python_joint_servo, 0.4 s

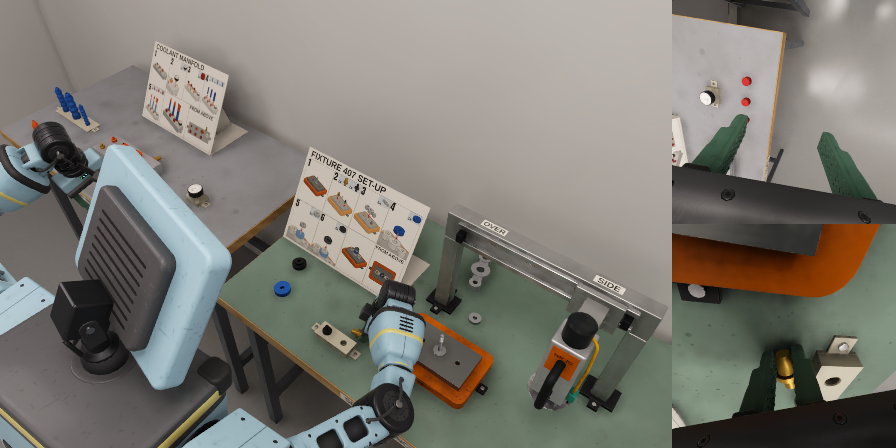R joints 70 20 -60 56 78 -84 -79, 557 -143 16, -10 36 -93, -96 -27 0, 17. L joints 98 88 -57 112 -88 106 -77, 356 502 351, 26 7 -96, -95 18 -24, 72. Torso joints 506. Base. Camera -133 -566 1248, 57 41 -71, 56 -83 -3
right.servo_j([1.213, 0.353, -1.040, 0.981, 1.354, -1.459, -1.371])
right.gripper.move(0.017)
left.servo_j([1.705, 1.543, -0.995, 1.960, -1.537, 1.847, -1.346])
left.gripper.move(0.072)
torso.move(0.506)
base.move(0.000, 0.000, 0.000)

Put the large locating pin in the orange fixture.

right.servo_j([1.270, 0.437, -1.117, 1.204, 1.272, -1.467, -1.289])
right.gripper.move(0.000)
